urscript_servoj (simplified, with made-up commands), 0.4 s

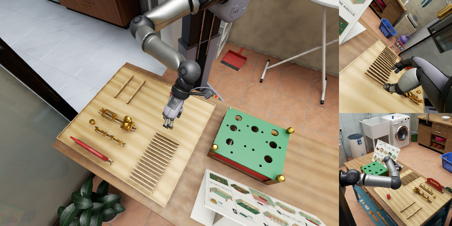R joints 138 109 42 113 40 86 -101, 376 -492 168, 0 0 -100, 36 -93 0, 40, tips 12 13 104, 20 66 106, 5 65 105, -9 34 55. Torso joints 826. Base. Camera 619 -641 748, -43 23 -88, 51 86 -3
servoj([2.4149, 1.9032, 0.7260, 1.9791, 0.7025, 1.5091, -1.7675])
rq_move(129)
set_thumb([0.012, 0.013, 0.104])
set_index([0.020, 0.066, 0.106])
set_middle([0.005, 0.065, 0.105])
set_ring([-0.009, 0.034, 0.055])
set_torso([0.826])
set_base([0.000, 0.000, 0.0000])

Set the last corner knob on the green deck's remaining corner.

servoj([2.4164, 1.8969, 0.7212, 1.9811, 0.7035, 1.5119, -1.7604])
set_index([0.020, 0.066, 0.105])
set_middle([0.005, 0.066, 0.105])
set_base([-0.082, -0.047, -0.0012])
